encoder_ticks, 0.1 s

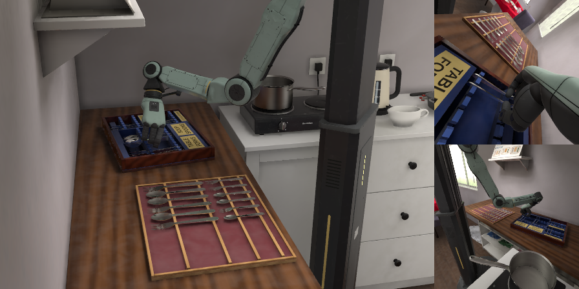R joints -3 19 80 35 -109 -119, 535 131 63, 16 7 -98, -62 79 -4, 3, tips 22 40 129, 24 72 131, 8 52 89, -13 49 79. Torso joints 820. Base. Camera -508 1581 813, 44 -81 -39, -88 -48 0
2010,2260,2963,2450,803,691,3,22,40,129,24,72,131,8,52,89,-13,49,79,820,0,0,2048

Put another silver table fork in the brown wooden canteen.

1984,2234,3027,2461,786,737,3,22,40,129,24,72,131,8,52,89,-13,49,79,820,0,0,2048
